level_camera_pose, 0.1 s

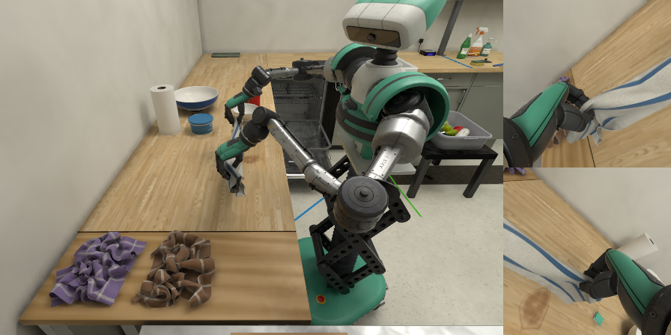R -76 491 1032, -4 100 1, -100 -4 -5, 0, tips 15 35 125, 20 50 125, 5 49 126, -12 47 122, -28 84 109. L -76 496 690, -5 100 0, 100 5 0, 0, tips 20 -44 121, 22 -60 124, 6 -49 126, -13 -49 122, -27 -51 109. Base. Camera 1557, -1 57 82, 100 1 0
R481623508496600501400496495000t500500500i500500500m500500500r500500500l500500500 L481624423495600500600505500000t500500500i500500500m500500500r500500500l500500500 B500500500

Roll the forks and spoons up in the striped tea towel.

R477623508493600500400493495000t503529488i500484493m500491495 L477624422492600500600508500000t498486494i499509497m499510495
